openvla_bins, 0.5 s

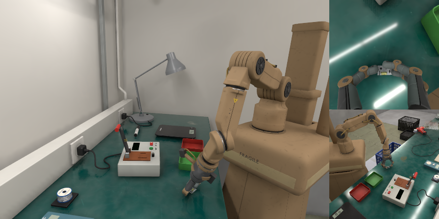R 81 259 656, -31 78 55, 60 -29 75, 15, tips 0 -17 108, 10 4 108, -10 19 110. Camera 422, 3 -97 -25

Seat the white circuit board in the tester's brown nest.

125 100 124 123 111 131 0 128 127 128 128 128 129 128 127 128
